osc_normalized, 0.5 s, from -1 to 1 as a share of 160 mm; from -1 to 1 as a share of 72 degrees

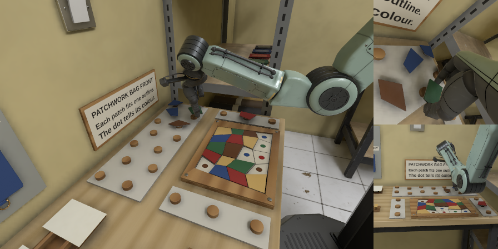R 585 -267 39, -19 -5 -98, 16 -99 2, 32, tips 20 21 149, 19 91 150, 8 53 79, -13 50 71. Base. Camera 606 403 384, 2 -85 -53, -100 1 -4

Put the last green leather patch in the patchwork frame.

[-0.317, 0.297, 0.031, -0.002, 0.001, 0.501, 0.71, 0.000, 0.000, 0.000, 0.000, 0.000, 0.000, 0.000, 0.003, -0.010, 0.000, 0.006, -0.015, 0.000, 0.000, 0.000]
